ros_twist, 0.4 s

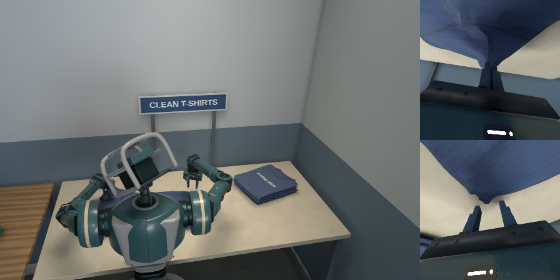R 632 -275 874, 18 -1 -98, 32 95 5, 41. L 704 230 862, 67 -8 -74, 13 99 0, 2. Base. Camera -985 -22 2045, 87 -19 -46, -19 -98 3

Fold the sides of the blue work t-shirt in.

right_twist: {linear: {x: 0.006, y: -0.003, z: 0.015}, angular: {x: 0.12, y: 0.01, z: -0.63}}
right_gripper: {position: 0.041}
left_twist: {linear: {x: 0.000, y: 0.000, z: 0.000}, angular: {x: 0.00, y: 0.00, z: 0.00}}
left_gripper: {position: 0.001}
cmd_vel: {linear: {x: 0.000, y: 0.000}, angular: {z: 0.000}}
